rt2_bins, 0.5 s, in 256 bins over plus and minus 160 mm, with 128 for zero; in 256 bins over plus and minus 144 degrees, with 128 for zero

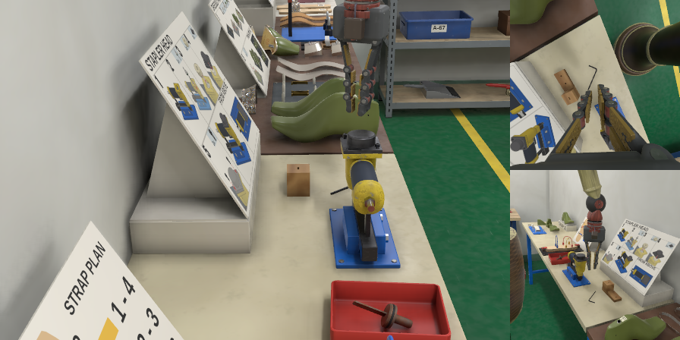R 492 -55 976, 1 0 -100, -93 37 -1, 12. Base. Camera 583 1171 1355, 8 -92 -39, -100 -7 -3

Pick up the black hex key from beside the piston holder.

0 123 112 45 128 128 108 231 128 128 128
